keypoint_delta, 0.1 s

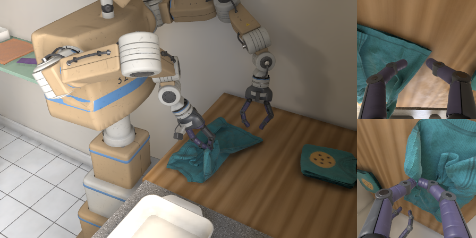R 94 735 878, 51 86 -3, -72 45 53, 0, tips 0 -7 146, 0 9 147. L 272 757 1023, -4 98 -21, 94 -3 -33, 32, tips 0 25 146, 0 -24 147. Base. Camera 1720, 0 58 81, 100 0 0

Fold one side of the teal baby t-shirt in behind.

R489505511501498495501499495t500534476i500453462 L500500500t500500500i500499500 B500500500
